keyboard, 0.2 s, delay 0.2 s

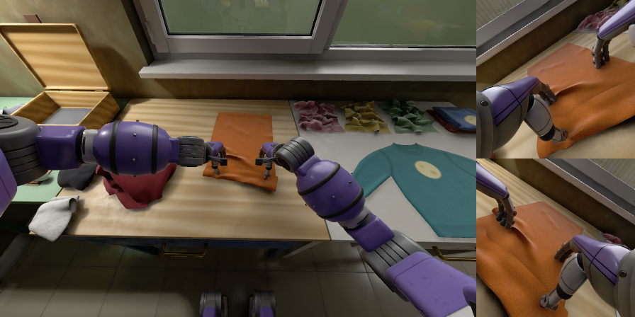R 98 495 347, -10 99 0, -4 -1 100, 81, tips 16 -5 123, 21 91 126, 4 91 125, -13 90 122. L -68 494 351, 10 99 -1, -16 1 -99, 62, tips 15 -10 123, 21 -87 124, 4 -86 124, -12 -88 120. Base. Head 0 53. Camera 1294, 0 79 61, 100 0 0

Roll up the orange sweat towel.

R> a1 r1 s5 x10 thumb 0 19 4 index 0 -4 0 middle 0 -5 0 ring 0 -5 0 L> a1 r1 s4 x22 thumb 1 -8 -1 index 0 5 0 middle 0 4 0 ring 0 1 0
